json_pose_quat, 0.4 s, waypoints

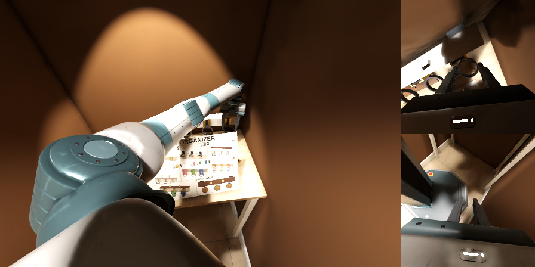R 188 -176 701, 18 56 -81, 98 -17 10, 30. L 713 494 944, -4 -3 -100, 58 -82 0, 63. Base. Head 48 46. Camera 107 60 1651, 46 52 -72, 75 -66 0
{"right": {"position": [0.188, -0.176, 0.701], "rotation": [0.163, -0.718, -0.623, -0.265], "gripper": 0.030}, "left": {"position": [0.713, 0.494, 0.944], "rotation": [0.007, 0.952, 0.304, -0.024], "gripper": 0.063}, "base": [0.000, 0.000, 0.000], "head": [0.844, 0.802]}

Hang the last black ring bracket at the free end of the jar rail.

{"right": {"position": [0.188, -0.175, 0.701], "rotation": [0.163, -0.718, -0.623, -0.264]}, "left": {"position": [0.713, 0.494, 0.942], "gripper": 0.076}}
